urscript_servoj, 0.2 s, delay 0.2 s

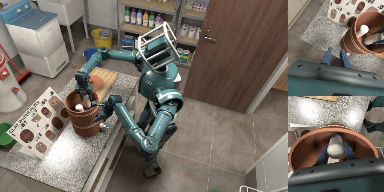R joints 91 29 -86 86 -90 94 163, 510 -117 1064, 1 0 -100, -96 27 -1, 46. L joints 95 51 -80 125 -107 79 55, 464 137 1152, 54 -20 -82, -35 -94 0, 26. Torso joints 469. Base. Camera 460 878 2116, -24 -64 -73, -95 30 5
servoj([1.5831, 0.4975, -1.5025, 1.5053, -1.5699, 1.6424, 2.8503]) # right
rq_move(148) # right
servoj([1.6616, 0.8931, -1.3892, 2.1839, -1.8735, 1.3855, 0.9587]) # left
rq_move(194) # left
set_torso([0.469])
set_base([0.000, 0.000, 0.0000])

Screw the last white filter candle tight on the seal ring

rq_move(113) # right
